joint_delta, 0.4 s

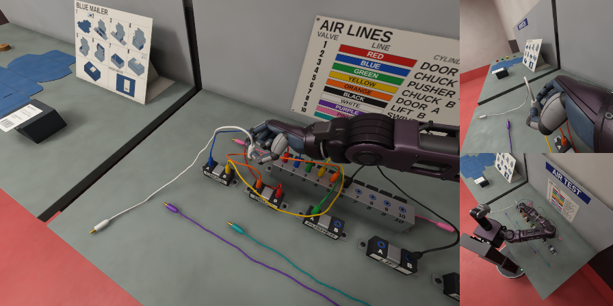R joints 98 66 -105 133 75 -20 79, 404 -39 205, -21 78 -59, 96 27 1, 4, tips 15 27 90, 15 48 92, 6 38 53, -8 37 46, -18 35 42. Torso joints 675. Base. Head 0 50. Camera 129 -3 532, 64 0 -77, 0 -100 0

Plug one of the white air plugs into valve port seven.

R499495502499493497509496t500507498i501492495m500500500r500499501l500500500 B455409400 E501500
